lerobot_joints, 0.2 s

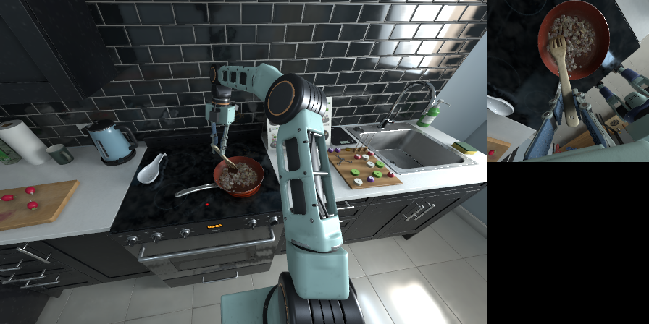R joints 9 46 38 61 -15 88 55, 579 144 231, -20 14 -97, -53 -85 -1, 23. Torso joints 442. Base. Camera 3 123 670, 74 -11 -67, -14 -99 0
{"j1.pos": 9.2, "j2.pos": 46.5, "j3.pos": 38.1, "j4.pos": 61.0, "j5.pos": -15.0, "j6.pos": 88.0, "j7.pos": 55.0, "grip.pos": 16, "t1.pos": 442.2, "forward.pos": 0.0, "left.pos": 0.0, "turn_left.pos": 0.0}

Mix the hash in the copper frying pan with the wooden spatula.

{"j1.pos": 9.2, "j2.pos": 46.5, "j3.pos": 38.2, "j4.pos": 60.8, "j5.pos": -14.9, "j6.pos": 88.1, "j7.pos": 54.9, "grip.pos": 0, "t1.pos": 442.2, "forward.pos": -0.2, "left.pos": 0.3, "turn_left.pos": 0.0}
